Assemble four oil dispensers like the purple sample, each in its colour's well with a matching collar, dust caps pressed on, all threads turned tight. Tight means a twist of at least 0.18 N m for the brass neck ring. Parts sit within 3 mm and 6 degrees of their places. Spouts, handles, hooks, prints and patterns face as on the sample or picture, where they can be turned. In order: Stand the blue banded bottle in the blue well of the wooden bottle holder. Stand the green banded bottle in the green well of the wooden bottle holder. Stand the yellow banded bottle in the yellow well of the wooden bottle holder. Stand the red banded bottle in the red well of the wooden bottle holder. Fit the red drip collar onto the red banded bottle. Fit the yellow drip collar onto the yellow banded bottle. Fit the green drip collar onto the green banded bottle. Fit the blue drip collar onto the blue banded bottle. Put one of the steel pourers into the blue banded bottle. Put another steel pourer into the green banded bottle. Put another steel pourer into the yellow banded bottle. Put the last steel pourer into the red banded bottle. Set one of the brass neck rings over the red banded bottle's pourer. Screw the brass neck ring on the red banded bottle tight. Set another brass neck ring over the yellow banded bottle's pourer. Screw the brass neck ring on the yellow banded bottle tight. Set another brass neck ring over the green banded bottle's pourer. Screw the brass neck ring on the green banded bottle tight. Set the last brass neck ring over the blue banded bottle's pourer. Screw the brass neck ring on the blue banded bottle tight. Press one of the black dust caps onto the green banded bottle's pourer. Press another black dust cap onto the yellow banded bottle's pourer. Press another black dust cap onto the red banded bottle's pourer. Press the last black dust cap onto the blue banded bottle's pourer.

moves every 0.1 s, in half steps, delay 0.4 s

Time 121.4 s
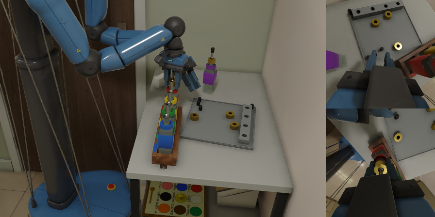C533 R511664542500600500584500446033e439629517 L537680565549574454431500427026e430635610

R500500500500606500500
R500500500500606500500
R500500500500606500500
R500500500500606500500
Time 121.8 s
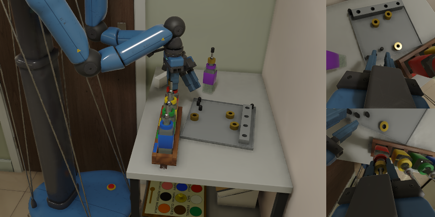C533 R511664542500600500519500402033e439629517 L537680565549574454431500427026e430635610

R500500500500606500500
R500500500500606500500
R500500500500604500500
R498500500500604498500
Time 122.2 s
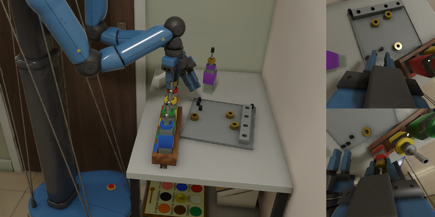C533 R511664542500600499442500419033e439628517 L537680565549574454431500427026e430635610

R498500500500606498500
R500500500500606500500
R500500500500606500500
R500500500500598500512
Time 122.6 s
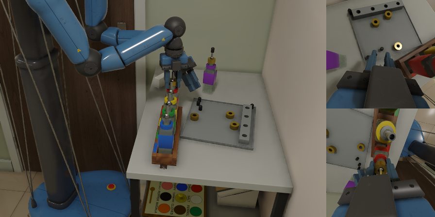C533 R511664542500600500401500486033e439628517 L537680565549574454431500427026e430635610

R500500502500560500500
R500500502500520500500
hold
hold
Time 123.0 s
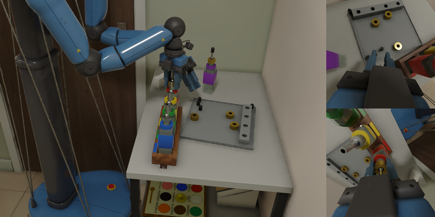C533 R511664542500600500422500563033e439629517 L537680565549574454431500427026e430635610

hold
hold
hold
R498500498500456500500
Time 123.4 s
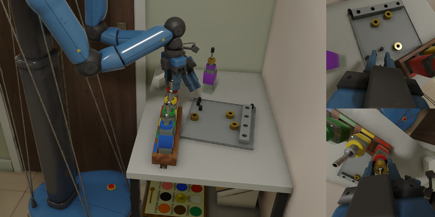C533 R511664542500600500442500581045e439628517 L537680565549574454431500427026e430635610

R498500498500410500500
R500498500500396500500
R500498500500394500500
R500500500500394500500
R500500500500394500500
